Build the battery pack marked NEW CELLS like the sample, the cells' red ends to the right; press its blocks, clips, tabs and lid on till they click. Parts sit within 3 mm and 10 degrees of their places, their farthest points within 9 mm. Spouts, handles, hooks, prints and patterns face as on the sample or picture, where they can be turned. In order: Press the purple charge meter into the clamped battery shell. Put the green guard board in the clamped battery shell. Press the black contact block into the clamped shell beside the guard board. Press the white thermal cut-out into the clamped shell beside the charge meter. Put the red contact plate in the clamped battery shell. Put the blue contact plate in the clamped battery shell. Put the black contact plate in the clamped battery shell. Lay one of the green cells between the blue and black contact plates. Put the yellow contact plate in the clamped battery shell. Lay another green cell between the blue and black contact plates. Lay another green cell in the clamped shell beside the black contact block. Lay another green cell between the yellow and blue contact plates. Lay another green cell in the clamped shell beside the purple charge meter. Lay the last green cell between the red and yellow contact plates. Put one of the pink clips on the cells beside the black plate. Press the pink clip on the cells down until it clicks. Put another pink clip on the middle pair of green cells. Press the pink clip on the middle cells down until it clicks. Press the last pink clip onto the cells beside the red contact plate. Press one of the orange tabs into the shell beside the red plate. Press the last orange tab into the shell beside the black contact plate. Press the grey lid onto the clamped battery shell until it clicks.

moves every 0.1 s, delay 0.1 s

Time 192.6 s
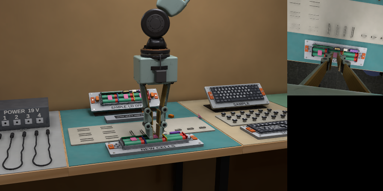C514 R507595504500600500596500528017e589426501

hold
hold
hold
R500498500
R500494500
R503493501
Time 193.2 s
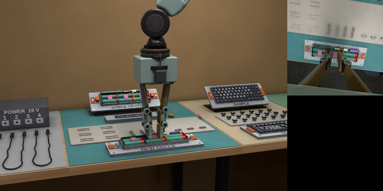C514 R507594504500600500596500528022e590425501

R509496503
R511500503
R507502502
R501503500
R499505500
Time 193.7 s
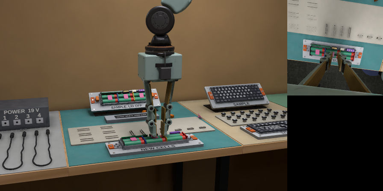C514 R510593505500600500596500528022e592423502

R500506500
R500506500
R501507500
hold
R501503500
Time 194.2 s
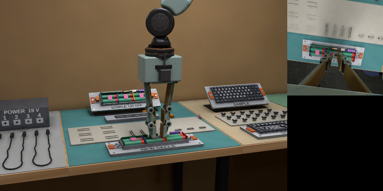C514 R510594505499600500596501528022e591424502

R501499500
R501497500
R500497500
R500498500
hold
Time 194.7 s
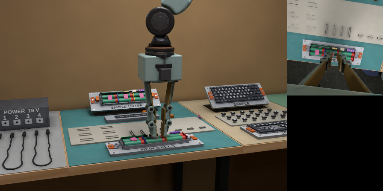C514 R510593505500600500596500528022e591423502

hold
R501495502500499500503
R505491507500498500500
R513490519500494501500
R521493532500490502500
R528496542500485503500
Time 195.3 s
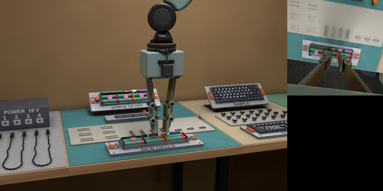C514 R513590511499600500594501534025e597419506

R531498545501482503500
R532499546501479503500
R531500546501478503500
R530500544500478503500
R527500541500478502500
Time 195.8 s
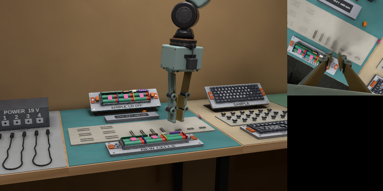C514 R530589535492600498576508565025e609412520

R527500540500479502500
R525501539500480502500
R526500539500480502500
R526500540500480502500
R528500542499480502500
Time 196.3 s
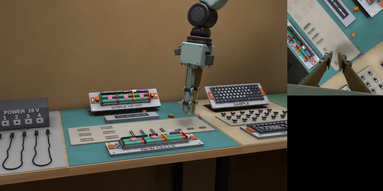C514 R543589556487599492545513588025e618410535

R529502544499480501500
R528504544499482501500
R524509537500486501500
R519512528500490500500
R510513515
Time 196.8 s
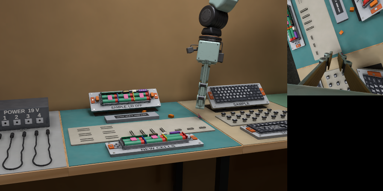C514 R557592577487598484515518597025e623413552

R504511507501498499500
R500506501
hold
hold
hold
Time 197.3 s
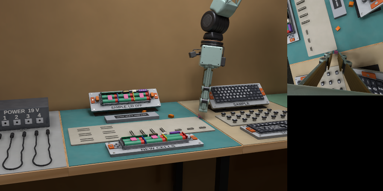C514 R559595580488598484512518598025e622415554

hold
hold
hold
R501506500499499500500
R501512499499498501500
R500515500499498501500
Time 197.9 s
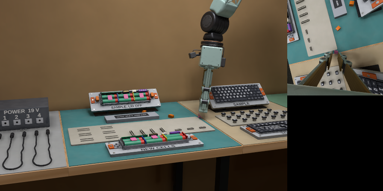C514 R559598580488598483511518598025e620416555

R500512500
R500507501
hold
hold
R500500500500500500485
hold
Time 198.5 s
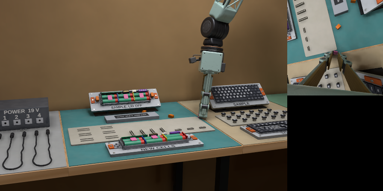C514 R559601580487598483510519598025e619418557

hold
hold
hold
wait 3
R500494500
R499486498500501499500
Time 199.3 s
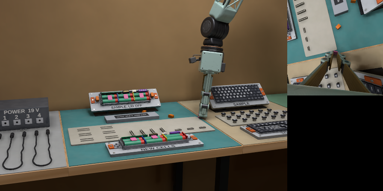C514 R559600580487598483510519598017e619417557

R496474492500505496500
R491468484500509493500
R485473473500512490500
R481483464499514487500
R477492458498517485500
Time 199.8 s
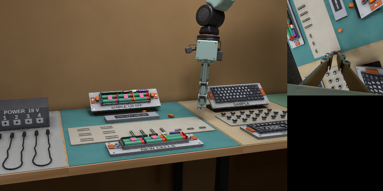C514 R555588572495599485526516595017e619412544

R475497455496519484500
R474500454494521484500
R474502455491523483500
R475502455489524484500
R475503455488524485500
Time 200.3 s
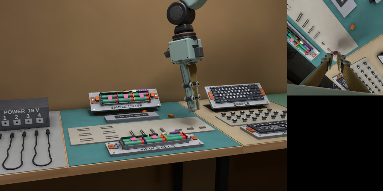C514 R542586549518595476563508577017e600422537

R476502455486524486500
R476503455485523487500
R477503455484522489500
R477504455485521491500
R479505459487518494500
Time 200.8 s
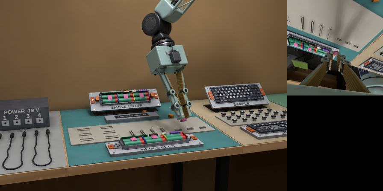C514 R530587525525582448589501545017e586436539

R482506465489514496500
R487507475492510498500
R493509486495506500500
R497507494
hold
